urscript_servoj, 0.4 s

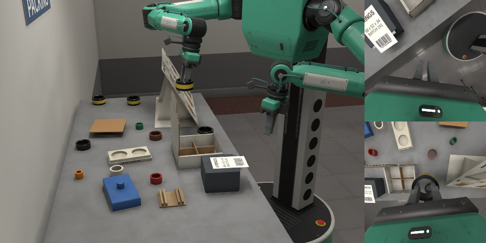R joints 84 26 -88 111 73 -94 104, 537 -57 1048, 19 -8 -98, -34 -94 1, 28. L joints 28 62 -42 127 64 -89 -21, 442 300 941, 8 -9 -99, -95 -30 -5, 12. Torso joints 725. Base. Camera 1413 1152 1494, -54 -75 -38, -81 59 -2
servoj([1.4709, 0.4543, -1.5426, 1.9289, 1.2776, -1.6479, 1.8139]) # right
rq_move(189) # right
servoj([0.4924, 1.0811, -0.7315, 2.2110, 1.1084, -1.5570, -0.3657]) # left
rq_move(227) # left
set_torso([0.725])
set_base([0.000, 0.000, 0.0000])

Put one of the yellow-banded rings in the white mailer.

servoj([1.3827, 0.2208, -1.6111, 1.7625, 1.1823, -1.6123, 1.9714]) # right
rq_move(184) # right
servoj([0.4979, 1.0811, -0.7290, 2.2143, 1.1143, -1.5640, -0.3639]) # left
set_torso([0.722])
set_base([0.000, 0.000, -0.0002])
